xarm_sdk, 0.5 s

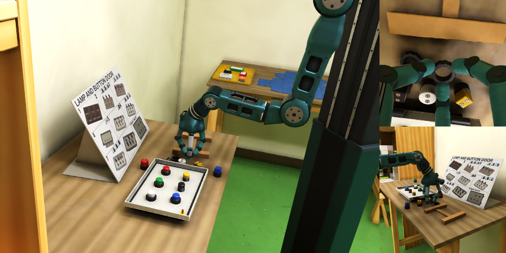R 342 -255 41, 0 0 -100, -58 81 0, 26, tips 0 -20 152, 19 11 152, -19 11 152. Base. Camera 861 838 696, -38 -82 -42, -92 38 9
arm.set_servo_cartesian([342.1, -254.6, 40.6, 179.8, 0.0, -144.4])
arm.set_gripper_position(150)
arm.move_thumb(0.0, -20.4, 151.8)
arm.move_index(18.9, 10.9, 152.3)
arm.move_middle(-19.0, 11.0, 152.2)
base.move(0.0, 0.0, 0.0)

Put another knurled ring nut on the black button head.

arm.set_servo_cartesian([342.3, -255.5, 55.4, 179.6, -0.1, -144.4])
arm.set_gripper_position(64)
arm.move_thumb(0.0, -12.5, 148.4)
arm.move_index(7.9, 4.7, 146.9)
arm.move_middle(-8.1, 4.8, 146.9)
base.move(0.1, 0.0, 0.0)
